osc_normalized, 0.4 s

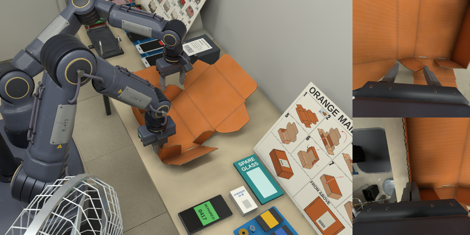R 417 -121 38, 2 0 -100, 100 3 2, 3. L 571 84 92, 0 0 -100, -100 -2 0, 66. Base. Camera 149 -734 977, 31 57 -76, 90 -44 3

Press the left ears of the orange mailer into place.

[0.000, 0.000, 0.000, 0.000, 0.000, 0.000, 0.99, -0.143, -0.005, -0.015, 0.000, 0.001, 0.006, -0.21, 0.000, 0.000, 0.000]
